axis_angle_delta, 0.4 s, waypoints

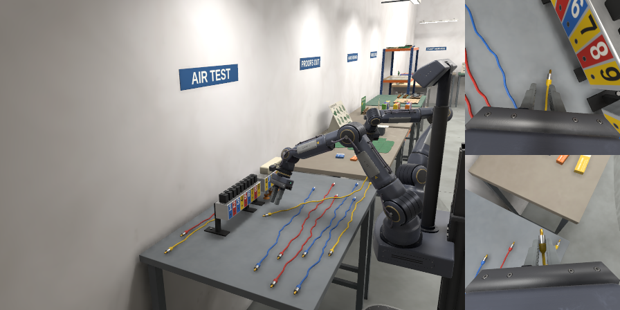R 325 -366 222, 28 -45 -85, -85 -53 0, 13. L 596 208 77, 20 37 -91, 88 -47 0, 24. Base. Camera -42 1629 746, 50 -82 -27, -86 -51 -4

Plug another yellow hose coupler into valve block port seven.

right position: 0.0 0.0 0.0; gripper: 0.0
left position: 2.6 1.1 -5.1; rotation: 0.02 0.05 -1.00 4.6
base: 0.0 0.0 0.0
